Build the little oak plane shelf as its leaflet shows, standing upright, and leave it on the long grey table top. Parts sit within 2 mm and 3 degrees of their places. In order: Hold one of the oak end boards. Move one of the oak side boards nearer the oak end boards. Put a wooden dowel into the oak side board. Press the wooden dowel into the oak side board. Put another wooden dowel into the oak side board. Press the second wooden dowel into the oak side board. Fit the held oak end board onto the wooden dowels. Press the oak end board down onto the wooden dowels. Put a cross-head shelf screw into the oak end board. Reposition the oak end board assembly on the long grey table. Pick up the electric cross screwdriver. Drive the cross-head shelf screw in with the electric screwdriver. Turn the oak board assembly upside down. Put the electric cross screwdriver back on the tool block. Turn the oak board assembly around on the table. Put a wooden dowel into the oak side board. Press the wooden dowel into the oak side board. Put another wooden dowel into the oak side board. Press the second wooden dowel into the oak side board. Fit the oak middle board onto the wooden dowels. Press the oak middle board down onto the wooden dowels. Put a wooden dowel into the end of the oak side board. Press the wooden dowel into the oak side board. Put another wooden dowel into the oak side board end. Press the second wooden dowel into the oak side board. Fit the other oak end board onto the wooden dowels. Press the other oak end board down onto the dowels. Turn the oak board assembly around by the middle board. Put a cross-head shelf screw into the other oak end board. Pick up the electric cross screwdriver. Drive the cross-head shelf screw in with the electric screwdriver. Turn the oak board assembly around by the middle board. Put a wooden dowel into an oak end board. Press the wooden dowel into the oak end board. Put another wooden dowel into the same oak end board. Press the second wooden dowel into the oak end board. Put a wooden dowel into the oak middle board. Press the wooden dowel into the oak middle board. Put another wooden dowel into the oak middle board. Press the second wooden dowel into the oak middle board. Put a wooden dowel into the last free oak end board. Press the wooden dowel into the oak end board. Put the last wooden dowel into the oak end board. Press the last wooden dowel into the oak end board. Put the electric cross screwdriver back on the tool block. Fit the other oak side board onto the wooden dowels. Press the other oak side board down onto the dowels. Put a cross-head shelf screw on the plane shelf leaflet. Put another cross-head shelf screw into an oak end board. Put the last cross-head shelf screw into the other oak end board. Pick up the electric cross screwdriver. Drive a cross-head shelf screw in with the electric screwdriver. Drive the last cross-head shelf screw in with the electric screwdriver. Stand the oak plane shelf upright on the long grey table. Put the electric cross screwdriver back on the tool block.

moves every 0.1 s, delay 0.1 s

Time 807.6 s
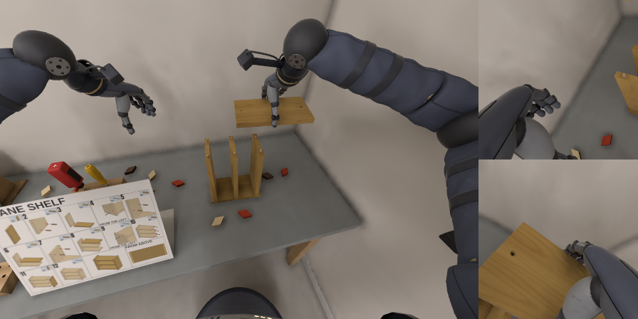C547 R523569362500600500492500600096t514488621i521618615m504618617r487619614l472612597e596540307 L428571356500600500473500404076t515499624i521408625m504408625r487407622l472406607e371548275 E500547

Rt501516503r501497501
hold
hold
hold
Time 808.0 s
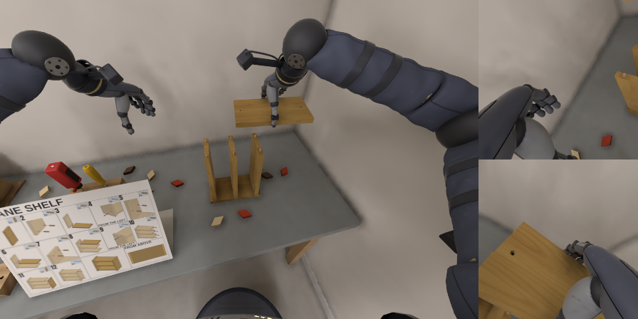C547 R523569362500600500492500600096t515488621i521618615m504618617r488618614l472612597e596540304 L428572355500600500473500404076t515499624i521408625m504408625r487407622l472406607e371548273 E500547

hold
hold
R500500501
hold
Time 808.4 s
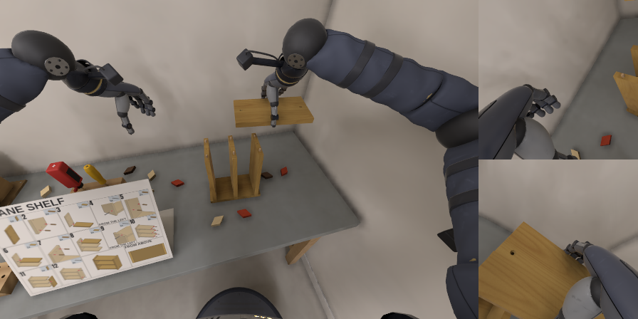C547 R522569362500600500492500600096t515488621i521618615m504618617r488618614l472612597e596540305 L427572355500600500473500404076t515499624i521408625m504408625r487407622l472406607e371548274 E500547

hold
Lt500501500i500498500m500499500r500501500
R500499499 Lt500505500i501494500m501496500r500511500l500505502
Rt498517503r500498501 Lt500509499i502493500m502491500r501538486l502525502
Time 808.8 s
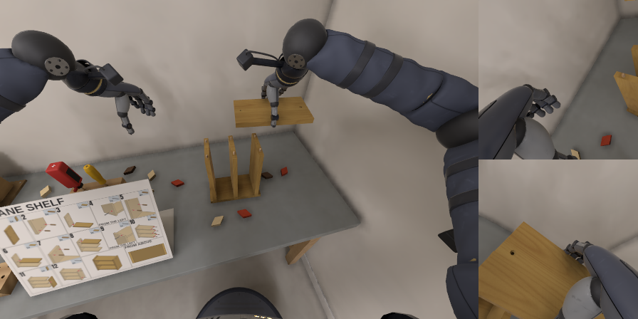C547 R523569362500600500492500600096t515488621i521618615m504618617r488618614l472612597e596540305 L427572355500600500473500404077t515499624i521407626m504408625r487408622l472406607e371548274 E500547

Lt500511499i502489499m502488500r502550461l507551485
Lt500509499m502490500r502535452l506547461
Lr501514465l502525456
Ll500504471
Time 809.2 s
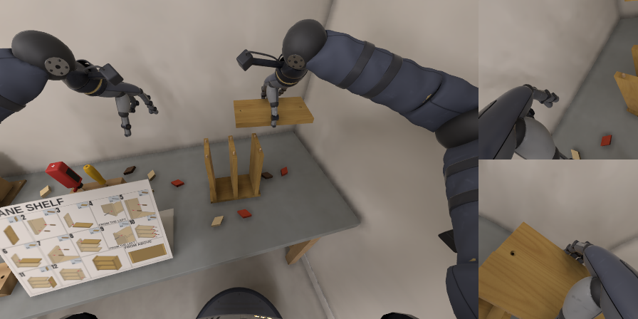C547 R522569362500600500492500600096t514488621i521618615m504618617r488619614l472612597e596540305 L428572355500600500473500404096t515511623i523395624m506395625r489459578l478462581e371548273 E500547

Lr501501496l500498488
Lr501500498l500500495
Lr500499496l501500497
Ll501500498
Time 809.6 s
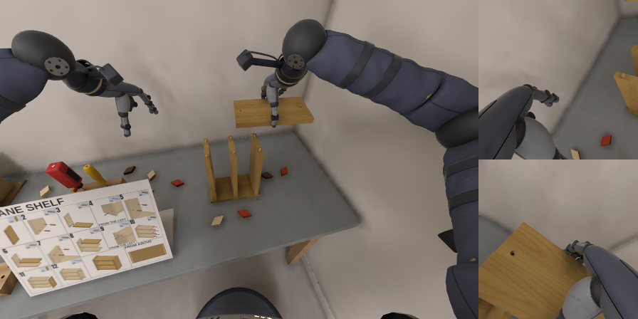C547 R522569362500600500492500600096t514488621i521618615m504618617r488619614l472612597e596540305 L428572355500600500473500404096t515512623i523395625m507394625r490460569l478461561e371548274 E500547

R499499499t500516503 L501500499t500492502i500504501m500503500
R488506497500499500500 L504504497504502499500t500484502i500512501m500512500r500500499
R474515495499498500500 L509510494509504497500t500485501
R462522494499497500500 L512514492513505496500t500489500i501507499m500512500
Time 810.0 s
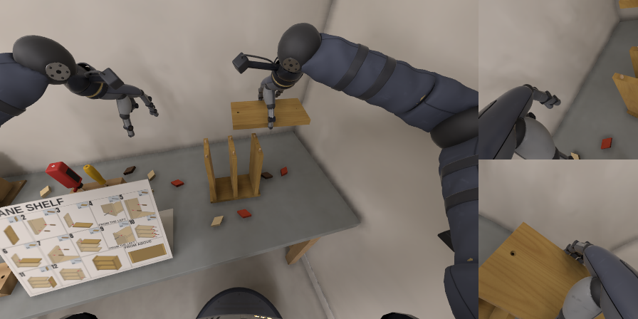C547 R519571362500600500491500600096t514488621i521618615m504618617r488619614l472612597e594541306 L429573355501600504471505404082t515501625i523405627m507402625r490460567l479461560e370548273 E500547

R456525493499496500500 L513516491515505496500t500491499i501507499m500512500
R455527493499496501500 L514517490515506496500t500488500i500510500m500512500
R458527493499497501500e470510511 L516517490515506495500t500488500i500511500m500512500
R470527495499498501500e476509508 L516517491515506495500t500489500i500511500m500512500
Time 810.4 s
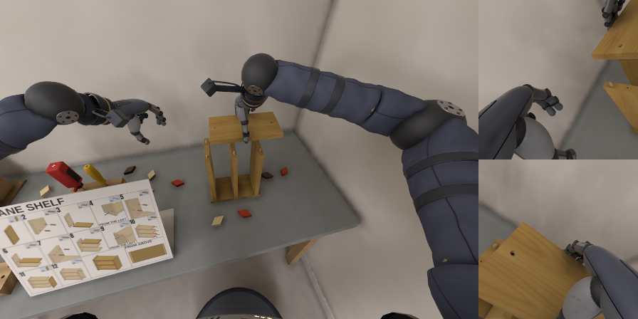C547 R500583359500600497486502599096t514488621i521618615m504618617r488619614l472612597e583546311 L436580352508596526465527411056t515487625i524416626m507417625r490460566l479461560e367553263 E500547

R482526497 L516517491515506496500t500491500i500511500m500512500
R493517498500499500500 L516518491515506496500t500491500i500512500m500512500
Rt501517503r499498501 L516518491515506495500t500492500i500511500m500506500
R501499500 L515517491515506495500t500497500i500506500m500505500
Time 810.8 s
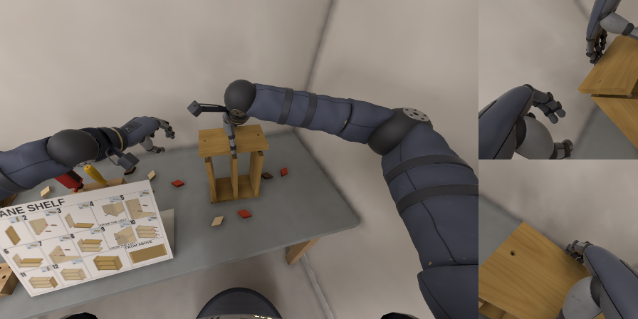C547 R493593358500600496484503599096t514488621i521618615m504618617r488619614l472612597e576551314 L443589349518587546460549423029t515476625i524430626m507432626r490460566l479461560e364557256 E500547

L515516491514506496500m500501500
L513515492513505497500t501492498i499505499m500506499r500500499l500500499
L511512494511504497500t500497499i500502499m500502499l501500500e501521495
L507507496507503498500t500499500i500500499l501500500e501514497
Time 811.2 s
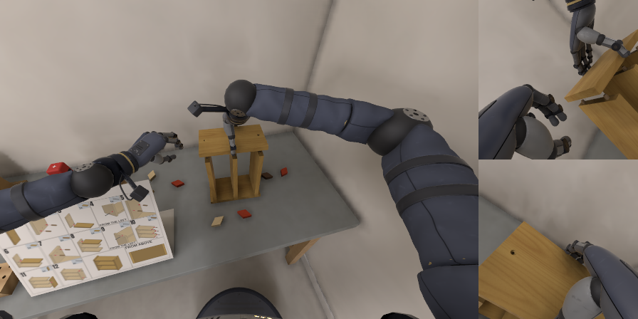C547 R493593358499600497484503599096t515488621i521619615m504618617r487619614l472612597e576551314 L449595346527575560457565438018t515470624i523437625m507436625r490460566l479461559e364563252 E500547

Li500498500m500498500l500500501e501506499
Rt499516503r501498501
hold
L500500500
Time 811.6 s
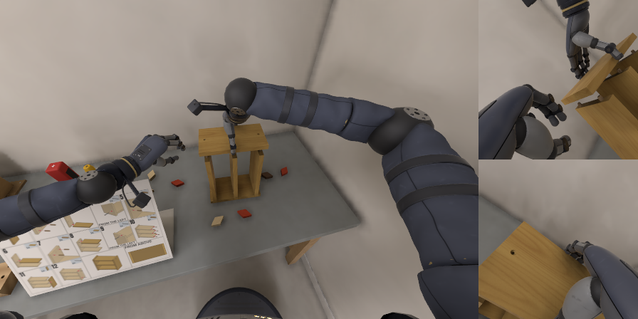C547 R493592358499600497484503599096t515488621i521619615m504618617r487619614l472612597e576551314 L450595345529572563457568441021t515471624i523435625m507435625r490460566l478461560e364566251 E500547

hold
hold
R501499500t498517503 L500500500
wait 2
L500500500
hold
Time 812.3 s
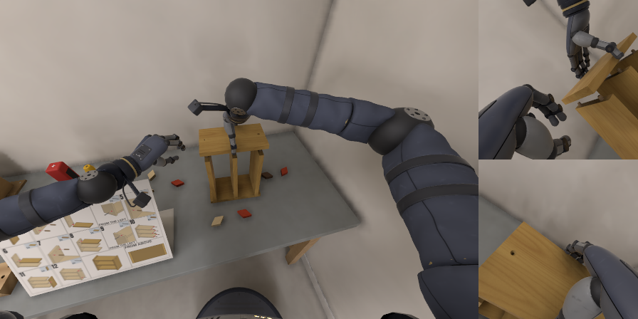C547 R493593358499600497484503599096t514488621i521619615m504619617r488619614l472612597e576551314 L450596346529572563457568441021t515471624i523435625m507435625r490460566l478461560e364566251 E500547

R500501499
R500506498
R500509498
R500505498
hold
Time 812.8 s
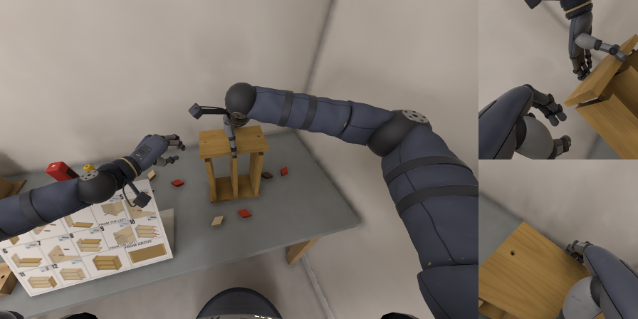C547 R493595357499600497484503599096t514489621i521619615m504619617r488619614l472612597e576552314 L450596346529572563457568441021t515471624i523435625m507435625r490460566l478461560e364566252 E500547

hold
R500499500
R500500501
R499501500
R500501500
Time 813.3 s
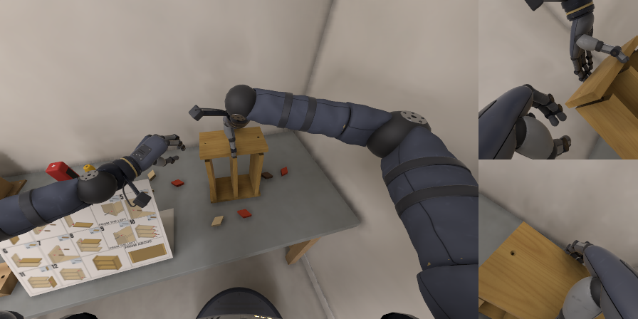C547 R493596358499600497484503599096t514489621i521619615m504619617r488619614l472612597e576553314 L450596346529572563457568441021t515471624i523435625m507435625r490460566l478461560e364566252 E500547

R500501499t500517503i500493503r500497501
R500501499
R500502499
R500502500
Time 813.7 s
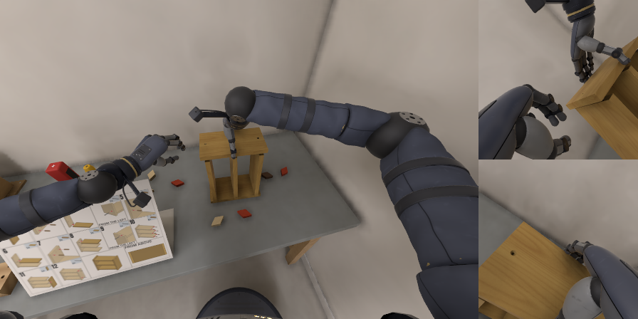C547 R493597357499600497484503599096t514488621i521619615m504619617r488619614l472612597e576553314 L450596346529572563457568441021t515471624i523435625m507435625r490460566l478461560e364566252 E500547

hold
Rt501517504r500498501
hold
R500501500
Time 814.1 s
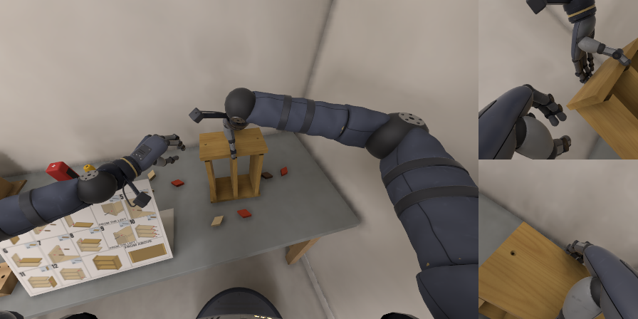C547 R493597358499600497484503599096t514488621i521619615m504618617r487619614l472612597e576554314 L450596346529572563457568441021t515471624i523435625m507435625r490460566l478461560e364566252 E500547

Rt500513503i500495503m500495502r500499501
Rt500504501i500498501m500498501
Rt500499499i500501499m500501499r500501499l500501499
Rt501498499i500502498m500502498r500502498l500502498
Rt500497499i500503497m500503497r500504497l500504497
Rt501496498i500504496m500504496r500505496l499506495
Rt499487493i500506496m500505497r500505496l498509491
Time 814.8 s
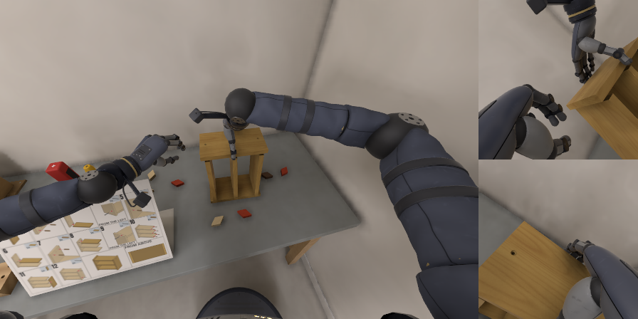C547 R493598358499600497484503599096t515485620i521621613m504621615r487621612l472612596e576554314 L450596346529572563457568441021t515471624i523435625m507435625r490460566l478461560e364566252 E500547

Rt497487493i500503499m500504498l498508492
Rt500490494r500502499
Rt501494496
Rt502496497l500501499
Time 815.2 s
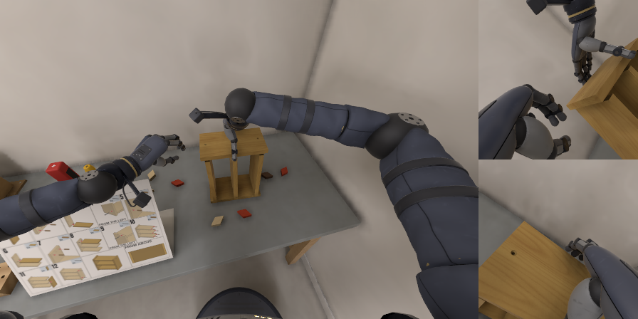C547 R493598358499600497484503599096t513471613i521626610m504626612r487626608l470621588e576554314 L450596346529572563457568441021t515471624i523435625m507435625r490460566l478461560e364566252 E500547

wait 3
Ri500501500
R500501500
hold
hold
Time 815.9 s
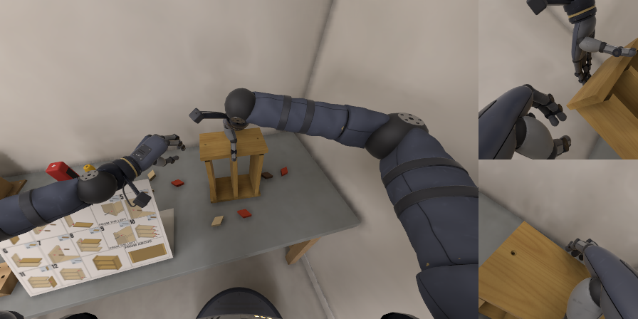C547 R493598358500600497484503599096t515467610i521626611m504626612r487627608l470622587e576554314 L450596346529572563457568441021t515471624i523435625m507435625r490460566l478461560e364566252 E500547

hold
R500491500e501493501
R500482500e500489500
R500479500e500489500
R500482499e499491500
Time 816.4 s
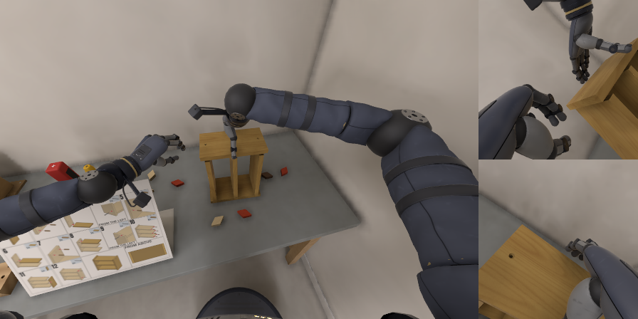C547 R493594358499600497484503599096t515467610i521626611m504626612r487627608l470622587e576551314 L450596346529572563457568441021t515471624i523435625m507435625r490460566l478461560e364566252 E500547

R500489500e502493499
R500496500
hold
hold
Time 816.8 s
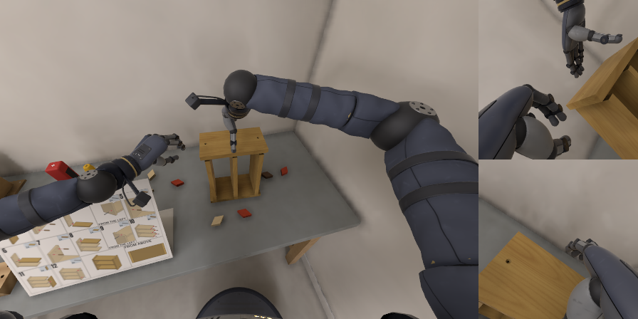C547 R493588358500600497484503599096t515467610i521626611m504626612r487627608l470622587e575548314 L450595346529572563457568441021t515471624i523435625m507435625r490460566l478461560e364566252 E500547

Ri500499500
Rt500502502i500497503m500500501r500499501
Rt500507506i501491507m501495504r500476508l500493507
Rt501514510i502486511m502487509r500436499l503461519
Rt502516510i502484510m502483511r502423472l507427503
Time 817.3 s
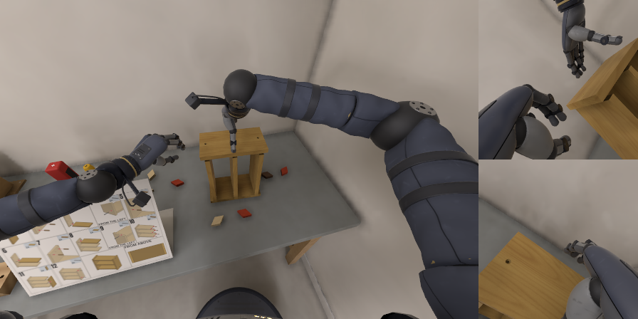C547 R493588358500600497484503599096t515472614i522621616m504623615r487611614l470617592e575548314 L450595346529572563457568441021t515471624i523435625m507435625r490460566l478461560e364566252 E500547

Rt500513507i502487507m501486509r503445454l508429469
Rr502478464l505459457
Rr501495484l501491472
Rl501499492
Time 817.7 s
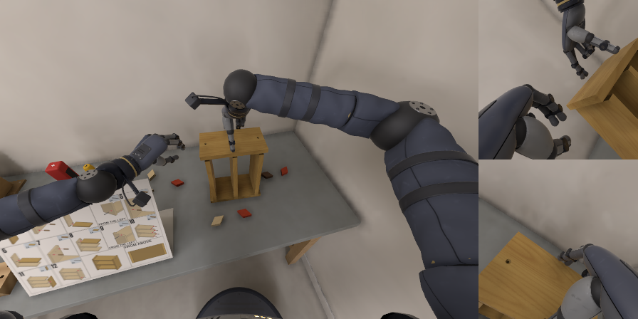C547 R493588358499600497484503599096t515487623i524606624m506607625r489541572l478538567e575548314 L450595346529572563457568441021t515471624i523435625m507435625r490460566l478461560e364566252 E500547

R501500499500499501500t500504501i500493501m500495500r501499496l501501495
R501499496501494501500t500512502i500486501m500488500r500500496
R500498492501488500500t500511501i500486500m500488500
R500497490500485500500t500513500i500489500m500488500
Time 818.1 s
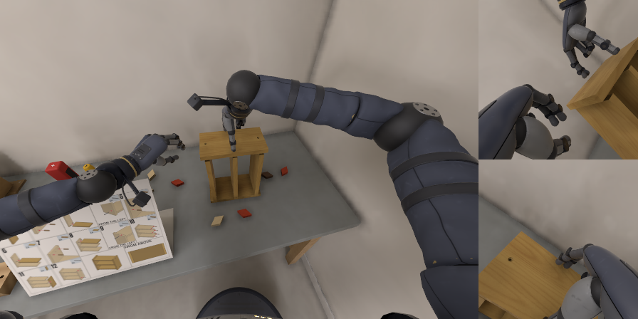C547 R493588356499600497478502597086t515495625i524594626m506598625r490540566l479539560e577548313 L450595346529572563457568441021t515471624i523435625m507435625r490460566l478461560e364566252 E500547

R500497488500483500500t500511500i500488500m500488500
R500498488500482500500t500512500i500487500m501488500
R500498488500482500500t500513500i500488500m501488500 L501499502
R501497489500483501500t500511500i500488500m500488500 L506493509497503503500
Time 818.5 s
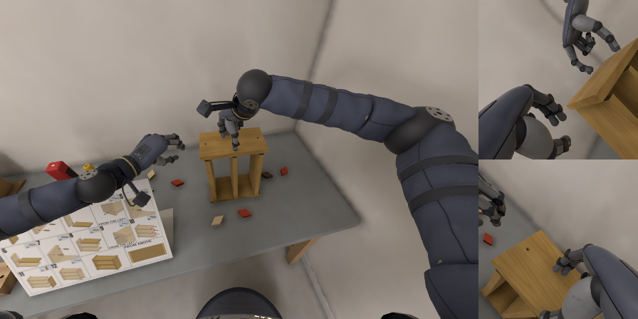C547 R493587351500600498453502588056t515510625i524579625m506583625r490540566l479539559e582549312 L450595346529572563457568441021t515471624i523435625m507435625r490460566l478461560e364566252 E500547

R501497490500484501500t500510500i500488500m500488500 L512486517494506505500
R501498492500486500500t500509500i500495500m500488500 L516481522493508506500
R501499492500487500500t500510500i500495500m500495500 L518480523493508507500
R500498491500487500500t500504500m500495500e507499497 L518479523493508507500e512468536
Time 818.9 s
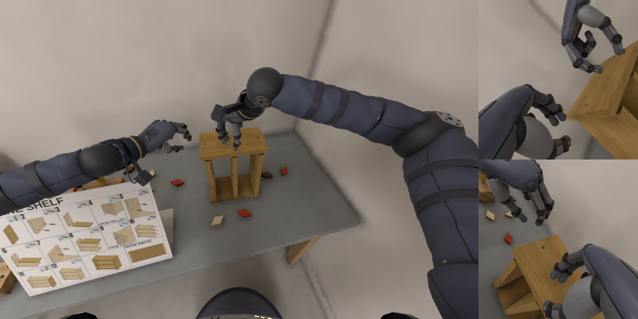C547 R493586347500600498434502575030t515523625i524567625m507568626r490540566l479539559e586551311 L456589353528579554446560440021t515471624i523435625m507435625r490460566l478461560e366562261 E500547

R499498491500486500500t500504500 L518478524492509508500
R500498491501486500500t500507498i499496499m500495498 L518476526491509509500
R501498492500485501500t500503500i499500500m500499500 L520476528491509509500e526474538
R501497495500483501500i500501500 L524476529490511509500e531486540
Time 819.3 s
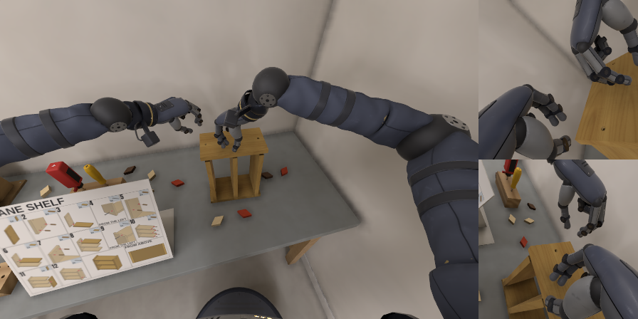C547 R493586343500600499419501559018t515530624i523563625m506564625r490540566l479539559e589552310 L464580364524589540432544442021t515471624i523435625m507435625r490460566l478461560e374547278 E500547

R499498499500482500500 L528481525489512509500
R498499502500482500500 L531488520490512509500
R498500505500482500500 L533498512490512510500
R498500508501482500500 L536508505490511510500
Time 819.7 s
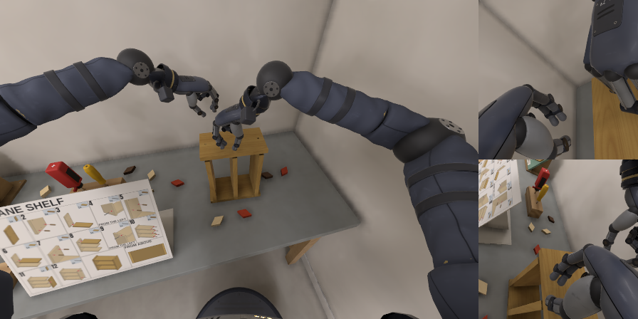C547 R492585343500600499406501535020t515529625i524565625m507565626r490540566l479539559e588554310 L476574374516596521417525450021t515471624i523435625m507435625r490460566l478461560e389541295 E500547

R498499510501482501500 L538516500490511510500
R498500511500482501500 L539522496490511510500e544499524
R498506511500485500500 L534527495492509508500e539501519
R499517507500490500500 L521531496495506505500
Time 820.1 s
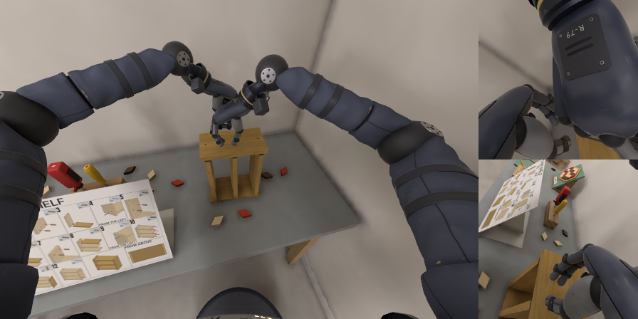C547 R491585348500600500400500508020t515529625i524565625m507565626r490540566l479539559e583557311 L492582373503600504407505463021t515471624i523435625m507435625r490460566l478461560e409540308 E500547

R499520502500494500500 L509526498498503502500
R499511500 L502512499
R499502500501500499500 L500502499500500500500
hold
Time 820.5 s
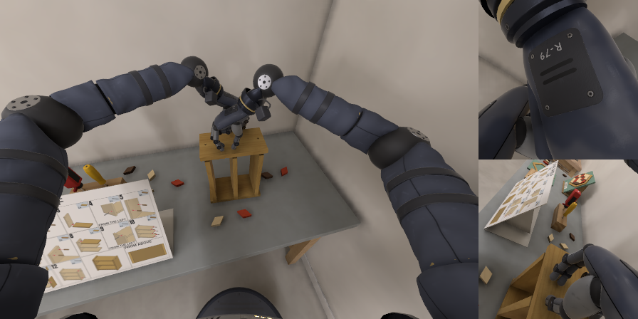C547 R491591349500600500400500500020t515529625i524565625m507565626r490540566l479539559e581560312 L496591372500600500406500467021t515471624i523435625m507435625r490460566l478461560e416544311 E500547

hold
hold
R500504500 L500503501
R500507500e503499499 L499506501
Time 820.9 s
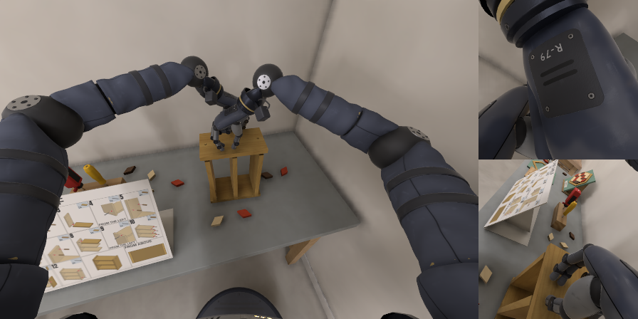C547 R491591349500600500400500501020t515529625i524565625m507565626r490540566l479539559e581560312 L496591372500600500406500467021t515471624i523435625m507435625r490460566l478461560e416544311 E500547

R500507500e502501499 L499508500
R500509501e501504499 L500509500
R500513502 L500512501
R500515502 L500515502
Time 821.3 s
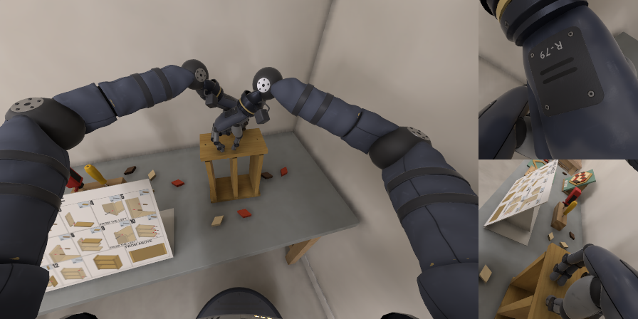C547 R491593350500600501400500501020t514529624i524565625m506564625r490540566l479539559e581560313 L496593373500600501406500466020t514470624i523435625m507435625r490460566l478461560e416545312 E500547

R500518503m500501500 L500517503t502501501
R500521503t501500500 L499520504
R500523504 L499523504t503501501i501500501
R501525504t502500500 L499525504
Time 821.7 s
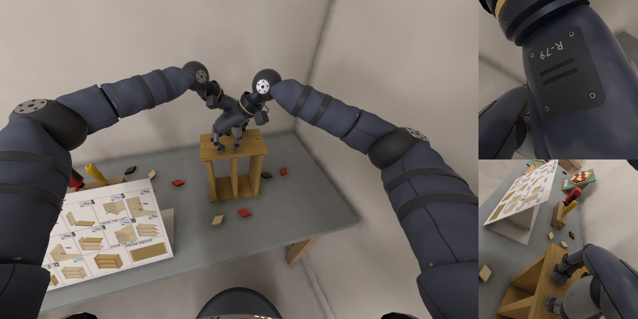C547 R491593351500600502400500501021t514528624i523564625m506565625r490540566l479539559e581561314 L496593374500600501406501466020t513470624i523435625m507435625r490460566l478461560e416546314 E500547

R501525505 L499525504
R501525505m500500499 L499525504t504501501
Rt502509498i500497499m500496498r500500499l500500499
Rt503519495i499493498m499491497r500500497l500500497
Rt505529490i498487496m499487495
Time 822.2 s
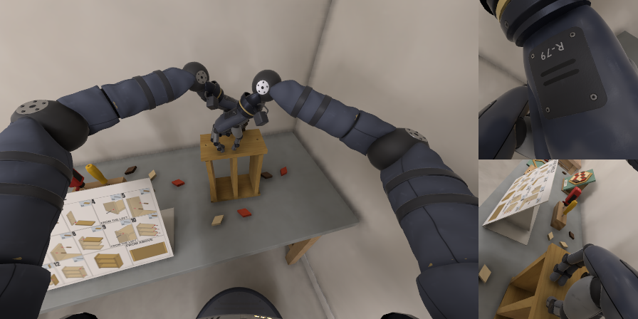C547 R491594351500600502400500501021t513528623i523564625m506564624r490540566l479540559e581561315 L496593374501600502406501466020t514471624i524436625m507435625r490460566l478461560e416546314 E500547

Rt505533487i498486495m499488495r500500497l501501497 Lt505501501i501498500
R496521505t504524491i499494498m500495498r500500497 L498523504
R496506504t501482507i502515506m501513506r500500502l500500502 L497511503t506499501
R495494502t501478508i502514506m501512505r500501503 L496499501i500497501
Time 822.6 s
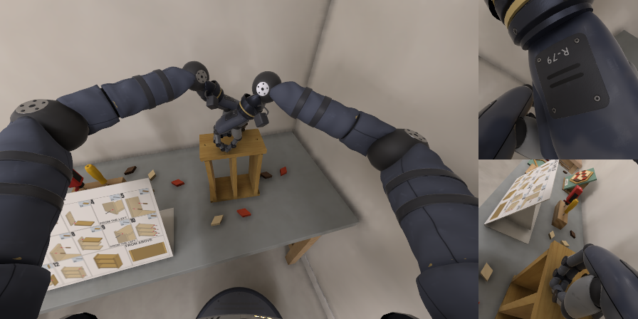C547 R491595351501600501400500501000t514545618i522551620m505552620r490540562l479540556e580562314 L496593374500600501406500466021t514472624i524437625m507435625r490460566l478461560e416546314 E500547

R489490501t501481506i502514505m501511504r500501503l500500502 L489494499
R490494498t500489502i501507502r500500502l500500501 L490494498
Rt500500499i500501500m500501500 Lt498500500i499501500
Rt500503499i500499499l500499501 Lt496500499
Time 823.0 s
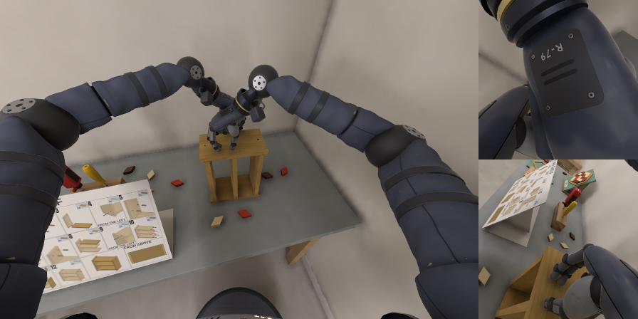C547 R488592349501600500400501501025t515525625i524566626m507565625r490541565l478540558e579560312 L493591371500600500406500466022t519472625i524433626m507435625r490460566l478461560e414545310 E500547

R502500500i500498499 Li500502499
hold
Rt500501500
hold
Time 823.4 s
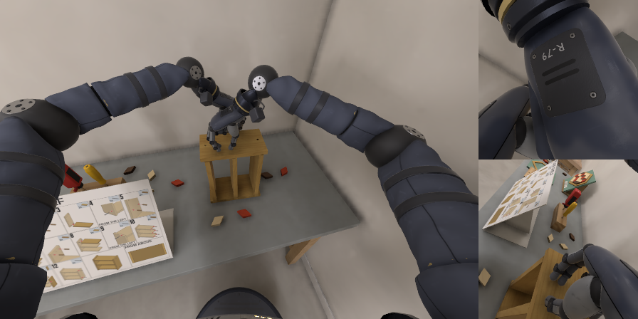C547 R488592349500600500400500501022t515528624i524565625m506565625r490540566l478539559e579560313 L493591371500600500406500467021t515471624i524436625m507435625r490460566l478461560e413545310 E500547

hold
hold
hold
R499500500 L499500500
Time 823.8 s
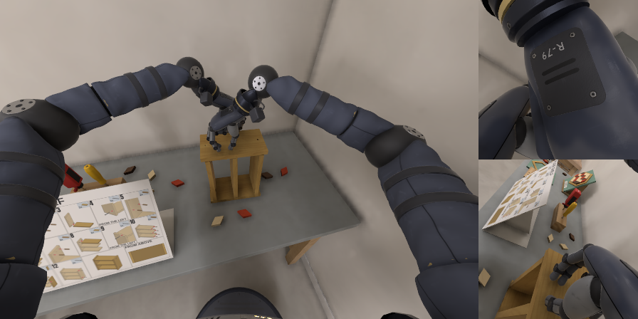C547 R488592349500600500400500501021t516528624i524565625m506565625r490540566l478539559e579560313 L493591372500600500406500466021t515472624i524436625m507435625r490460566l478461560e413545311 E500547

R495498499 L495498499
R490496498 L490497498
R488496497 L488497497
R485496497 L486497496
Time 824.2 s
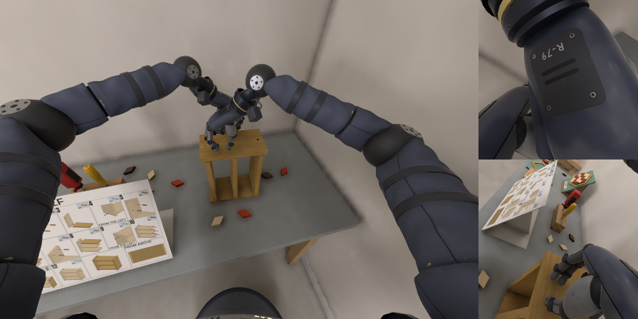C547 R486591348500600500400500501021t516528624i524565625m506565625r490540566l478539559e577559313 L491591371500600500406500466021t515472624i524436625m507435625r490460566l478461560e411545310 E500547

R474498496 L475499495
R464501494 L464501494
R466506494 L465505494e476502487
R475508495 L474507496
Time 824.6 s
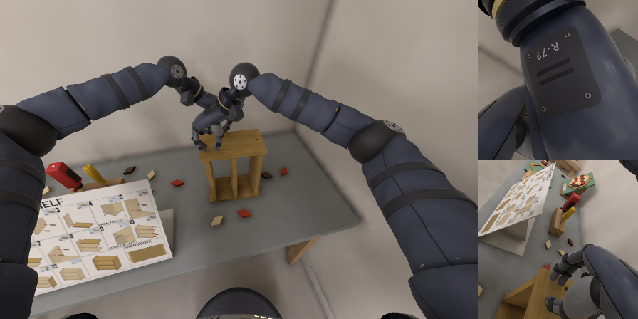C547 R475590346500600500400500501021t516528624i524565625m506565625r490540566l478539559e568558315 L480590369500600500406500466021t515472624i524436625m507435625r490460566l478461560e402546306 E500547

R489506497 L489505498
R499502500500500501500
L503500500
hold
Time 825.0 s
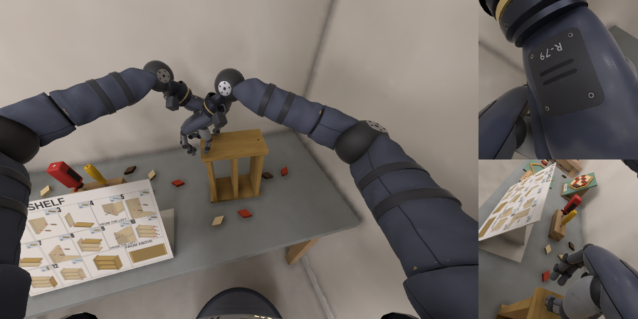C547 R469592345501600500400501501021t516529624i524565625m506565625r490540566l478539559e563559316 L474592368500600500406500466021t515472624i524436625m507435625r490460566l478461560e399547303 E500547

hold
R499503499 L499503500
R500506500 L500506500
R501507501 L501508501
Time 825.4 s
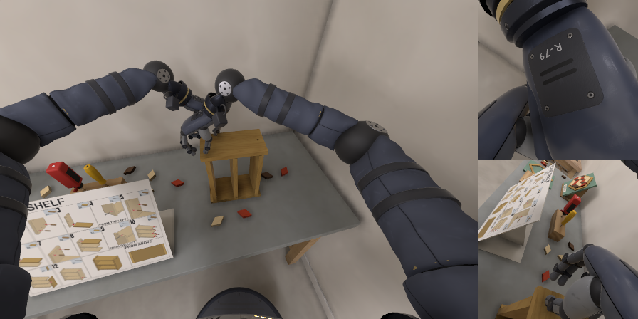C547 R469593345500600500400500501021t516529624i524565625m506565625r490540566l478539559e564560316 L474593368500600500406500466021t515472624i524436625m507435625r490460566l478461560e399547303 E500547

R501508501 L501509501
R500511502t499500500 L500512501t500499500
R500514503 L500515502t501498500
R500518503 L499518503
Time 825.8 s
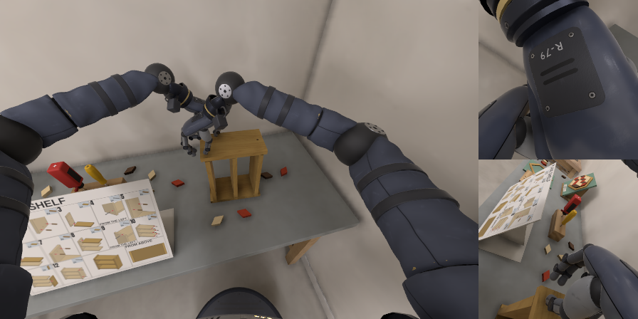C547 R468594346500600501400500501020t515529624i524565625m506565625r490540566l478539559e563561317 L474594369500600501406500466022t514473624i524436625m507435625r490460566l478461560e398548305 E500547

R500520504 L499521503t502493499i499502500m500503500l500500499
R500523505t501499501e502508499 L499523504t503484496i499506499m499507498r500500497l501500497
R500525506 L499526504t504475492i498511497m499510496
R500525506t502498502 Li499510497r500500497l501499497
